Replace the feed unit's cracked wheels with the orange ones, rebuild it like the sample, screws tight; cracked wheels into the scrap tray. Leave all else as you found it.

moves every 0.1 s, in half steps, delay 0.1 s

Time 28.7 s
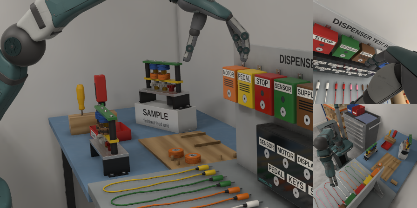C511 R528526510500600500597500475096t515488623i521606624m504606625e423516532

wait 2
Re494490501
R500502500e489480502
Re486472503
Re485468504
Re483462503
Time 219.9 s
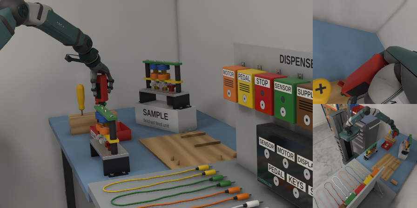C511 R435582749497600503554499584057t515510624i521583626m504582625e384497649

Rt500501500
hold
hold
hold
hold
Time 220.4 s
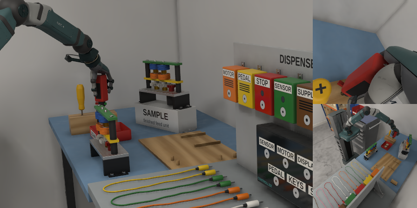C511 R435582749497600503554499584057t515511624i521583626m504582625e384497649

hold
hold
R502486501t500496500i500504500m500504500
R502470501t500494500i500506500m500506500
R500446500t500493500i500507500m500507500
R498430499
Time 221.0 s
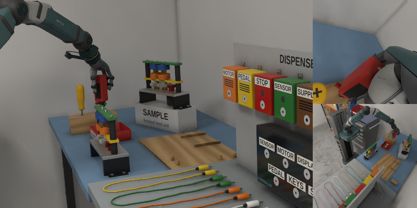C511 R435574749497600503554499584069t515505624i521589626m504589625e384495648

R498416499
R498412496
R490428479
R481448460498498499500
R472460445497496498500
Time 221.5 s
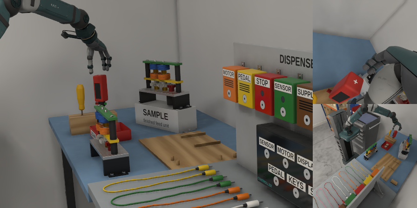C511 R432556743497600503553499585071t515504624i521590626m504590625e380487641

R468470437497496498500
R473478448
R482486466498498499500
R491494484
hold
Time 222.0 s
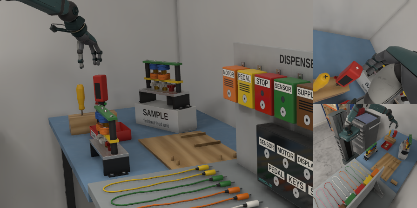C511 R427551733499600502551499586071t515504624i521590626m504590625e374478630

hold
hold
hold
hold
hold
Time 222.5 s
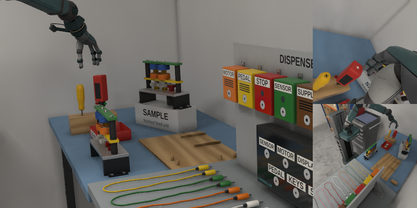C511 R427551733498600502551499586071t515504624i521590626m504590625e374478631

hold
hold
hold
hold
hold
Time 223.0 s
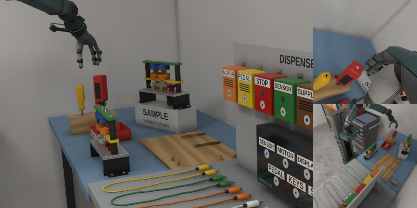C511 R427551733498600502551500586071t515504624i521590626m504590625e374478631

done
